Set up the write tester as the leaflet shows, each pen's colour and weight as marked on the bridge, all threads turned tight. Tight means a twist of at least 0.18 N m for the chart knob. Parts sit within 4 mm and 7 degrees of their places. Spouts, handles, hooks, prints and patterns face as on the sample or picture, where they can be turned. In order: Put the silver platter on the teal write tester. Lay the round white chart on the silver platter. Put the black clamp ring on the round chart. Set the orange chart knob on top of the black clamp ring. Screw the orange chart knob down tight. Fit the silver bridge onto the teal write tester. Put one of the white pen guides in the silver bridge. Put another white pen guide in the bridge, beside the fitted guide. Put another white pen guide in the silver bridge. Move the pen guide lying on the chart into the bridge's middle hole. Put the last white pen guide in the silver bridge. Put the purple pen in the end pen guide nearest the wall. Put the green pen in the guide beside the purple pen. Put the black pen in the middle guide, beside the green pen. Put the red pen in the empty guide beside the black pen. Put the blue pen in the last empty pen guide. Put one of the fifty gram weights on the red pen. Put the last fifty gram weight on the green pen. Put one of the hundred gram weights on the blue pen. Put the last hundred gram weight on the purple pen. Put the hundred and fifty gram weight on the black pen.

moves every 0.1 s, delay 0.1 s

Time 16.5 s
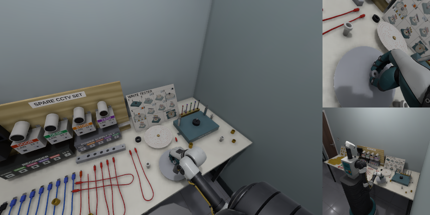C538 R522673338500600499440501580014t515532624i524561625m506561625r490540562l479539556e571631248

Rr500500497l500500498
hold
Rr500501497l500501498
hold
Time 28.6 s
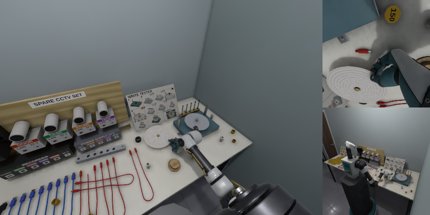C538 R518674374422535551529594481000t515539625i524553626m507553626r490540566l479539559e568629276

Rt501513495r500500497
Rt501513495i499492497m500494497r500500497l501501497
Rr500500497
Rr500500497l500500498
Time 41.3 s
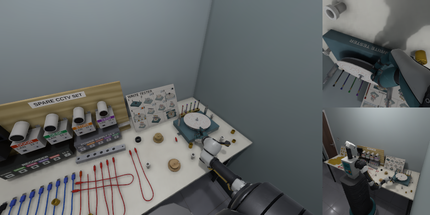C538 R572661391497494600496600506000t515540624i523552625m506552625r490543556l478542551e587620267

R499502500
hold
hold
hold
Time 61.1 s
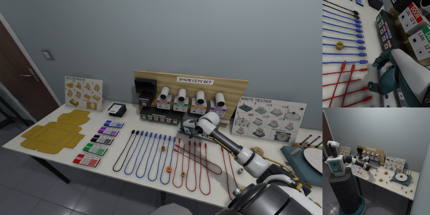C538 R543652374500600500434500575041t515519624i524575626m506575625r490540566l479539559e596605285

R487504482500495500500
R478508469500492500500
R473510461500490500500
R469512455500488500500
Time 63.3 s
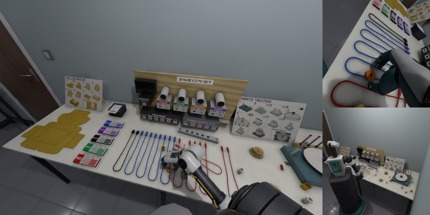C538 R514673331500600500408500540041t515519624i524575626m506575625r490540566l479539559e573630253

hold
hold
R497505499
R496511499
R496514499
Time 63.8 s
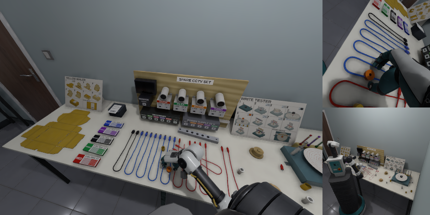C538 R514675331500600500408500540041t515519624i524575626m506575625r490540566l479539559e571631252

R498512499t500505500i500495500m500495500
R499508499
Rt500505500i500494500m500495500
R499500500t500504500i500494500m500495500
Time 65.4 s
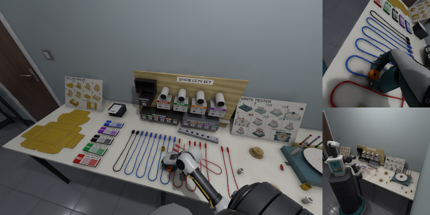C538 R513675331500600500408500540025t515526624i524565625m506566625r490540560l479540554e572631253

R514458532r500501497l500500498
R518462542
R520466547l500501499
R521468549t501511498r499501499l500501499
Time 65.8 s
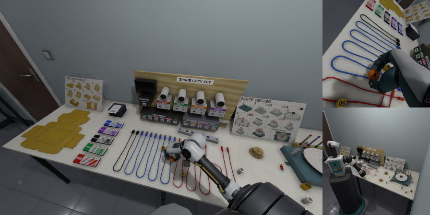C538 R519661343500600500408500540025t515526624i524565625m506566625r491541557l479540552e585621272

R520469546
R518472542
R515476535t501511497m500495498r500501499l500501499
R511483526
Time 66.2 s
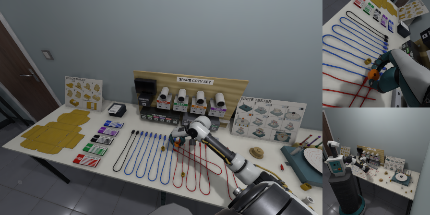C538 R527650360500600500408500540025t515526625i524565625m506566625r490542557l479541551e590610286

R506489515t501512497r500502499
Ri499494498
R500497501
hold
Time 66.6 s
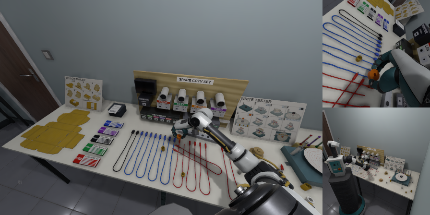C538 R529647366500600500408500540024t515526624i524565625m506566625r490543556l478542551e590609289

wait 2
R499499499
hold
R499499498
hold
R499499499
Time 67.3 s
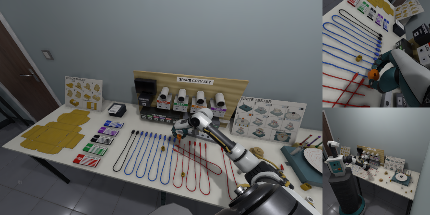C538 R529647366500600500408500540024t515526624i524565625m506566625r490543556l478542551e590609289

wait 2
B500499500
B499497498
B497494496
B495490493
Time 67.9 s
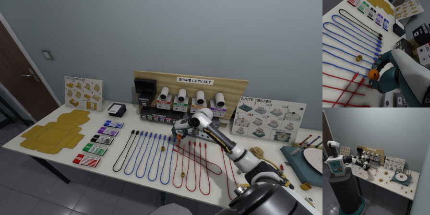C538 R530647366500600500408500540024t515526624i524565625m506566625r490543556l478542551e591609289

B494486491
B493483488
B492480487
B490476485
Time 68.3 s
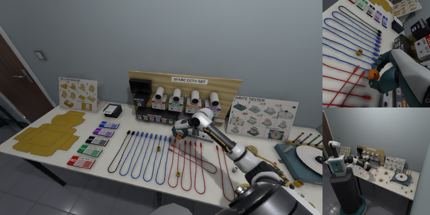C538 R530647366500600500408500540024t515526624i524565625m506566625r490543556l478542551e592609289

B489473483
B488471480
B487469479
B485465477
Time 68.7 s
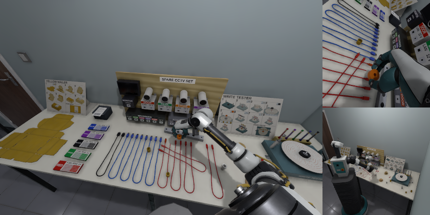C538 R530647366500600500408500540024t515526624i524565625m506566625r490543556l478542551e593609288

B484464476
B483462474
B483461474
B482458472
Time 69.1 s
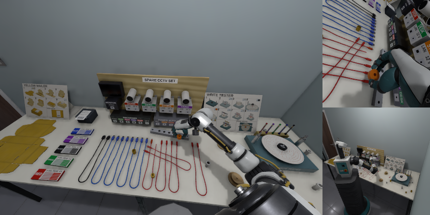C538 R530647366500600500408500540024t515526624i524565625m506566625r490543556l478542551e593609288

B481457472
B481456471
B481456471
B480456470
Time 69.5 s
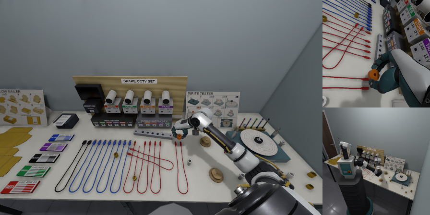C538 R530647366500600500408500540024t515526624i524565625m506566625r490543556l478542551e593609288

B480456471
B481456471
B482457471
B481458471
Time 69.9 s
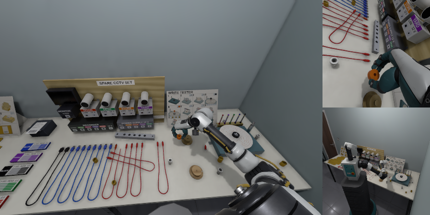C538 R529647366500600500408500540024t515526624i524565625m506566625r490543556l478542551e593609288

B482459473
B483460474
B484462475
B484464476
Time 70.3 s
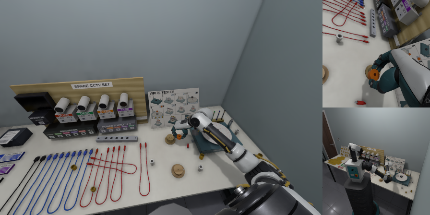C538 R529647366500600500408500540024t515526624i524565625m506566625r490543556l478542551e592609288

B485466477
B486468479
B488471481
B489474483
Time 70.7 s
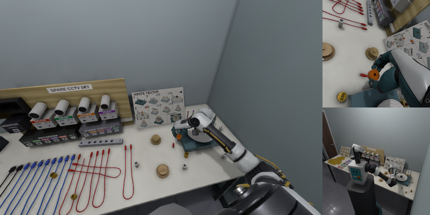C538 R529647366500600500408500540024t515526624i524565625m506566625r490543556l478542551e591609288

B490477484
B491480486
B493483489
B495487491
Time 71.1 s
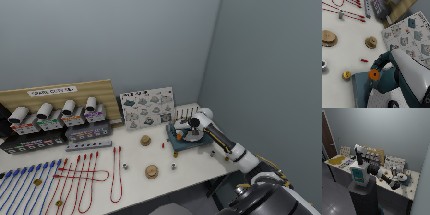C538 R529647366500600500408500540024t515526624i524565625m506566625r490543556l478542551e590609289

B496490494
B497494496
hold
hold
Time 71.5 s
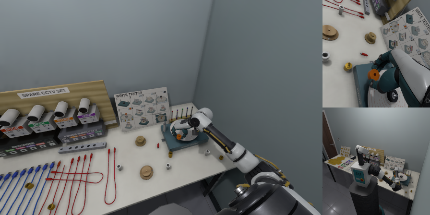C538 R529647365500600500408500540024t515526624i524565625m506566625r490543556l478542551e589609289

hold
hold
hold
hold
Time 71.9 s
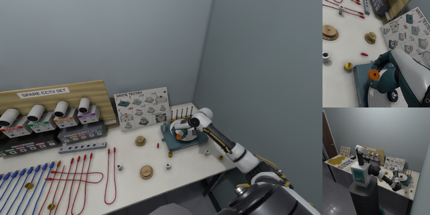C538 R529647366500600500408500540024t515526624i524565625m506566625r490543556l478542551e590609289

hold
hold
hold
R504497510
R510496522
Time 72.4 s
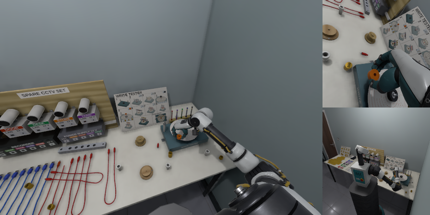C538 R529647366500600500408500540024t515526624i524565625m506566625r490543556l478542551e590609289

R517494538
R521494548i500495499
R524493554
R525493554
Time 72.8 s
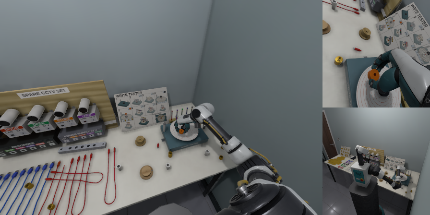C538 R537645381500600500408500540024t515526624i524565625m506566625r490543556l478542551e581608300

R522499548
R518506539
R511513524
R505515510
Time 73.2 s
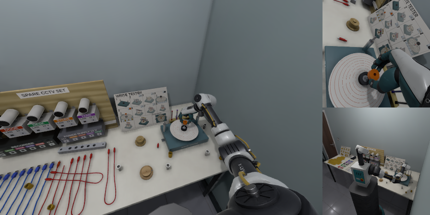C538 R545647398499600499408500540024t515526624i525565625m507566625r490543556l478542551e568603313

R501511501
hold
hold
hold
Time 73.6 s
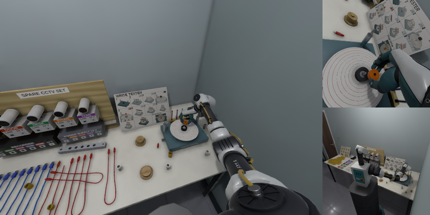C538 R546651400500600500408500540024t515526624i525565625m507566625r490543556l478542551e567604313

hold
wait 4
R500497497
hold
hold
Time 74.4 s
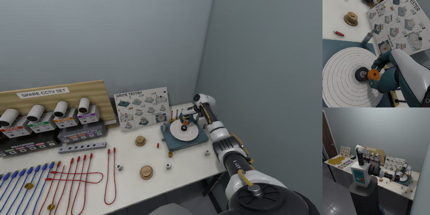C538 R546650400500600500408500540024t515526624i525565625m507566625r490543556l478542551e567604313

hold
R496500492501501500500
R492502485502500500500
R493506485
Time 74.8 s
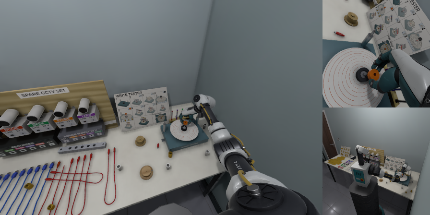C538 R544651397500600501408500540024t515526624i525565625m507566625r490543556l478542551e569606310

R497508492
R499509498
R499509499
hold
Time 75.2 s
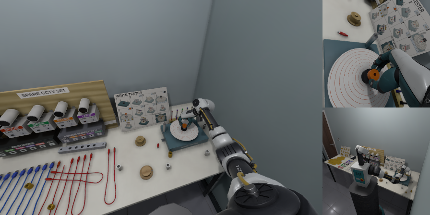C538 R544655396500600501408499540024t515526624i525565625m507566625r490543556l478542551e569608309

hold
hold
Rt501509498i499495499m500496499
Rt500503500i500498500m500499500
Rt500499500i500501500m500501500
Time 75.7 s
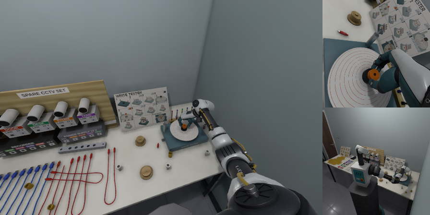C538 R544656396500600501408499540025t515526624i525566625m507567625r490543556l478542551e569608309

Rt500497500i500503500m500503500
Rt500495500i500505500m500505500
Rt500490500i499512500m500510500r500498504l500498504
Rt500493500i499509500m500508500r500499503l500499503
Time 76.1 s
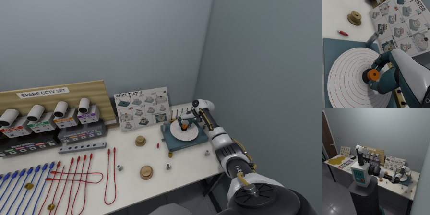C538 R544656396500600501408499540036t515521625i525572626m507572625r490543556l478541551e569608308

Rr500498507l501498506
Rr500499504l501499503
Rr500500504l500500502
Rr500500502l500500502
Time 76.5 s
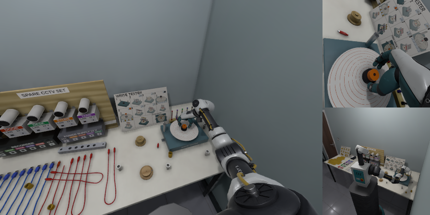C538 R544656396500600501408499540046t515516624i524577626m507577625r490541564l478540557e569608308

Rr500500502
R499499499r500500502
R494500501r500500502l500500502
R488501502r500499501
R484500498r500499501
R483499493
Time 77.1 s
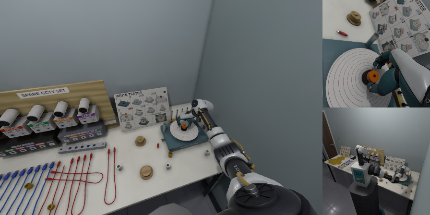C538 R541656397500600501408499540047t515515625i524577626m507577625r490541566l478539559e566608309

R481498494l501500500
R479498500t502506500
R482498510t502509500
R488499517t500512499
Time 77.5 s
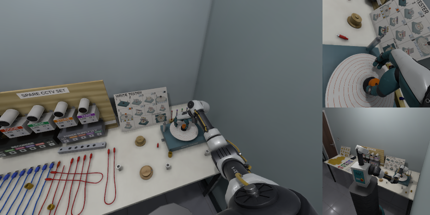C538 R535656396500600501408500540055t518507625i524577626m507577625r490540566l479539559e562610310

R499499520t495514499
R509499518t491513499
R518499512
R523499502t487499500
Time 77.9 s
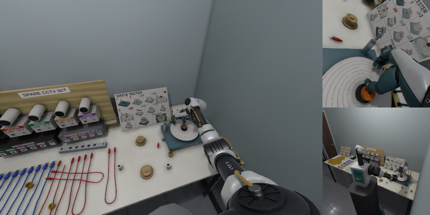C538 R535656402500600501408499540036t521526623i524577626m507577625r490540566l479539559e559606316

R520499490t489493501
R514499481t493489501
R503499477t498487501
R493499478t503488501
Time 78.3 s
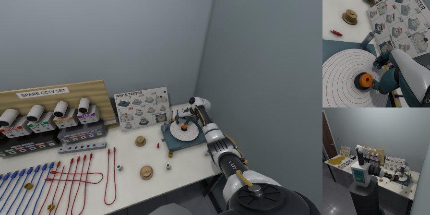C538 R541656399500600502408499540039t506523623i524577626m507577625r490540566l479539559e565608310

R484498485t507492501
R479498494t510497501
R479498505t510502501
R484499513t508509501
